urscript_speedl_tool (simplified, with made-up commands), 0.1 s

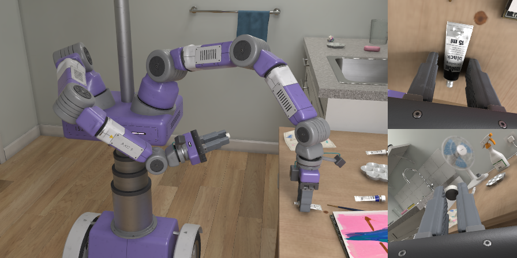R 93 520 1156, 95 -29 15, 27 47 -84, 16. L 315 653 991, 0 100 0, -10 0 -99, 38. Camera 667, 0 39 92, 100 0 0

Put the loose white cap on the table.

right: speedl(in_tool([0.000, 0.000, 0.000, 0.00, 0.00, 0.00]), a=5)
right: rq_move(254)
left: speedl(in_tool([0.000, 0.000, -0.030, 0.00, 0.00, 0.00]), a=5)
left: rq_move(152)
